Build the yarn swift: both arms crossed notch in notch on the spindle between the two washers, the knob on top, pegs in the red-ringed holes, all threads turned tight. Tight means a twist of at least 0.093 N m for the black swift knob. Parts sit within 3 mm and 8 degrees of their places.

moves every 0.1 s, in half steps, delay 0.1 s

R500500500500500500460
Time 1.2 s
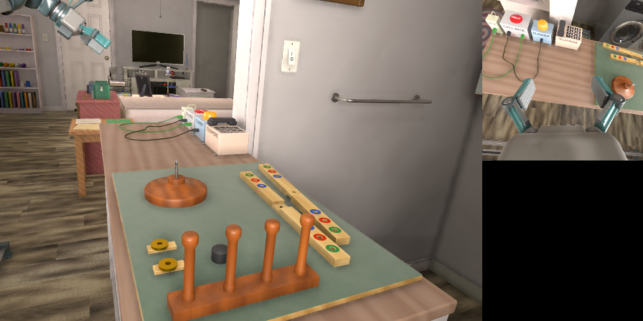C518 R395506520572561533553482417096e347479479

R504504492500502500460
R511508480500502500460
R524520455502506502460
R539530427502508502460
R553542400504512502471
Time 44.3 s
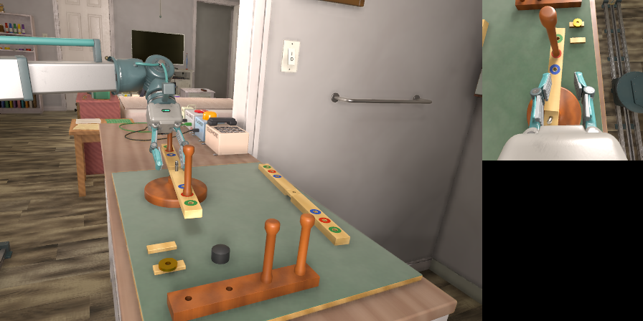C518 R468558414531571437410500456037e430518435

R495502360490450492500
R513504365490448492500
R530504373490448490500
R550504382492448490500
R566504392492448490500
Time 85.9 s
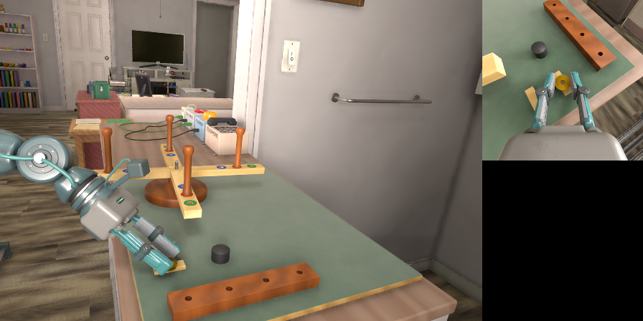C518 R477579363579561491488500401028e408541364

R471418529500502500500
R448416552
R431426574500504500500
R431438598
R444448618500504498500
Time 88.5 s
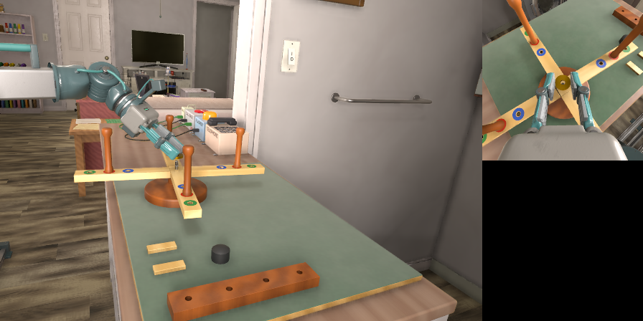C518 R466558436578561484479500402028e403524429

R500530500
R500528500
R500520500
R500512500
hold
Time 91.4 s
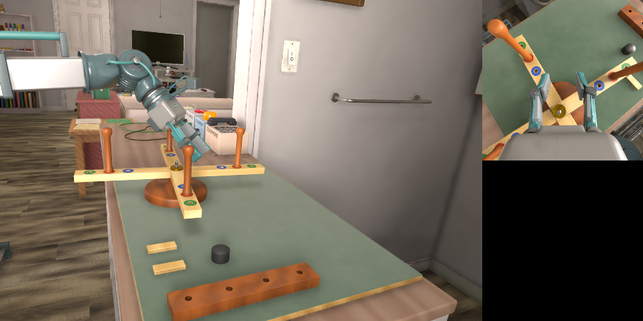C518 R483556429566574486480500402046e421516425

R607520418510500544500
R591522405510500546500
R568522390510498548500
R548522376510498548500
R523520367510498548500
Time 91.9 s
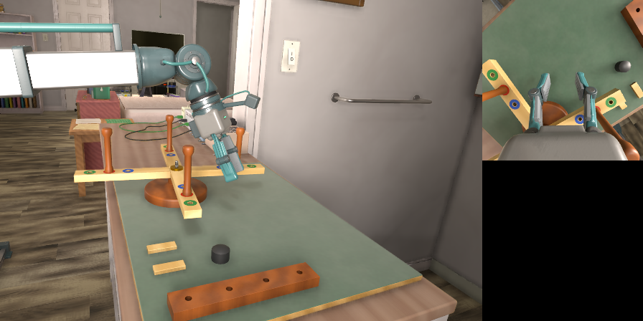C518 R502560412540591492481500402046e454511410

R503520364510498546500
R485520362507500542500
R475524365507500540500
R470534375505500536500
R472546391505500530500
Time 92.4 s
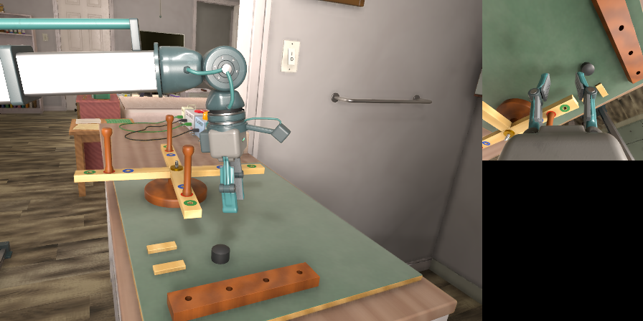C518 R502564385512599498481500402046e470510384

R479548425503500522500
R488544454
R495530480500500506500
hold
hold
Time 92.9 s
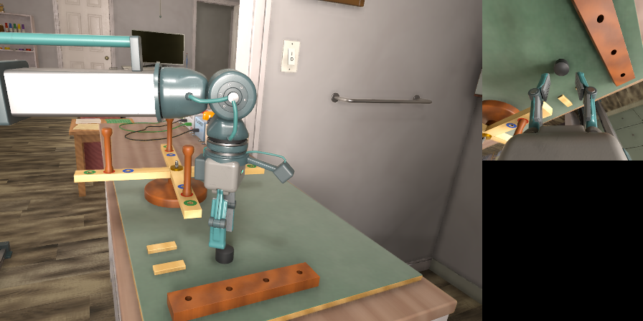C518 R499572372500600500481500402046e474516369

hold
hold
R512498504
R528494507
R554492512500498500500
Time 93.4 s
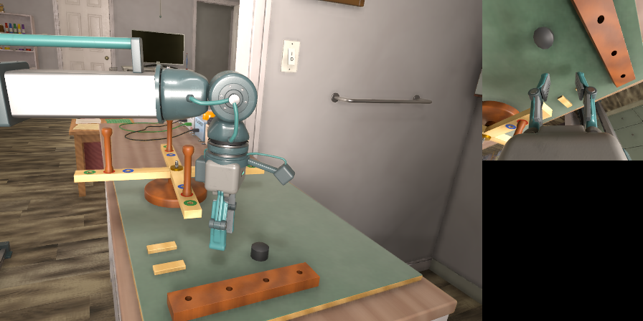C518 R499573372500600500481500402046e474517369

R575492517
R573500517
R557506514
R532508507
hold
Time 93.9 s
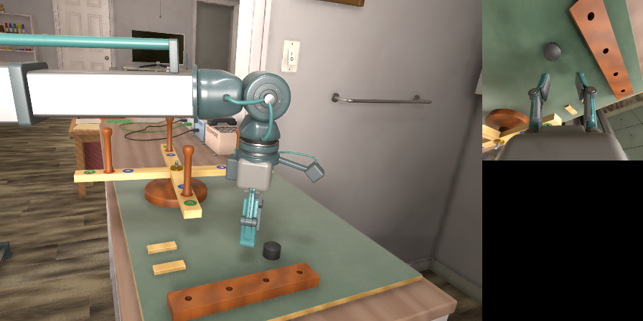C518 R511572375500600500482500402046e486516372

hold
R502502500
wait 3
R508498502
R516496505
R532494509
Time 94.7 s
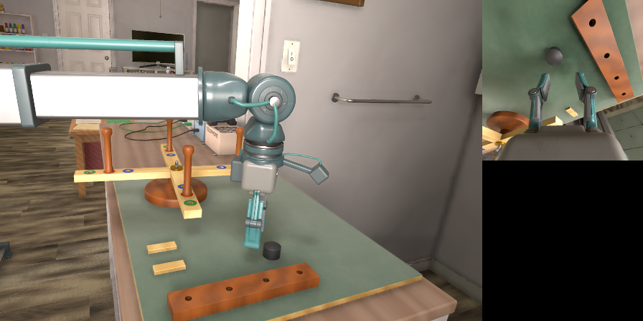C518 R513573375500600500482500402046e488517372

R544496512
R544500510
R534504509
R520504505
hold
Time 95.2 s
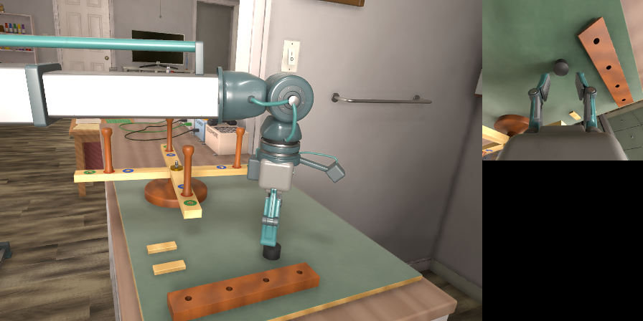C518 R520572377500600500482500402046e495516374

R504502500
hold
hold
R500500500
R500506500
R498514500
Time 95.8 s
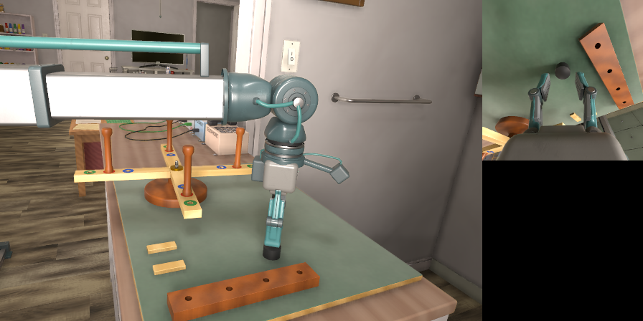C518 R521573378500600500482500402046e497517374

R498526500
R498536500
R500540500
R500538500
R500528500
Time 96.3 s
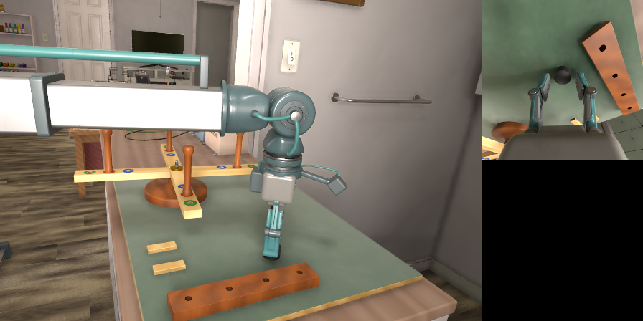C518 R521578378500600500482500402046e496521374

hold
hold
hold
R500500500500498500460
R500500500500498500460
R500500500500500500460
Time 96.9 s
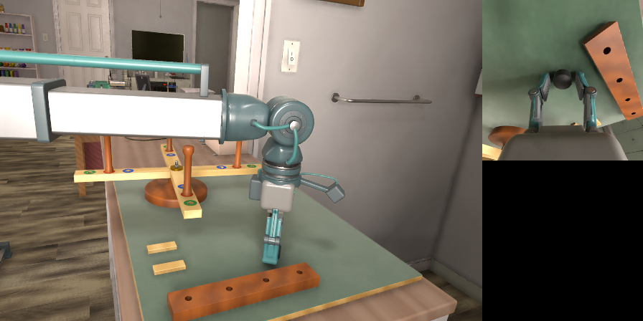C518 R521581378500600500482500402046e496524374

R500500500500500500460
R500500500500500500464
hold
hold
hold
